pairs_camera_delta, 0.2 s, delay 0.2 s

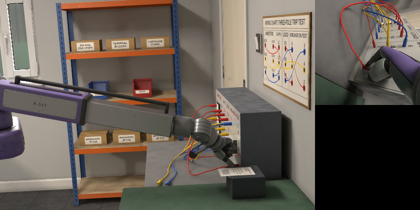R 283 224 1614, 66 74 9, 8 -19 98, 0, tips 17 36 122, 17 58 121, 7 33 70, -7 29 64, -17 31 57. Base. Camera 1391, -5 -98 -18

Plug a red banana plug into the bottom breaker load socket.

position x=+7 y=+0 z=-1 rotation rx=-0.1 ry=+0.3 rz=-0.2 grip=+1 thumb thumb_x=+2 thumb_y=+30 thumb_z=-16 index index_x=+5 index_y=-28 index_z=-12 middle middle_x=+0 middle_y=+0 middle_z=+0 ring ring_x=+0 ring_y=+0 ring_z=-1 little little_x=+0 little_y=+0 little_z=+1 | base forward=+0 left=+0 turn_left=+0.0
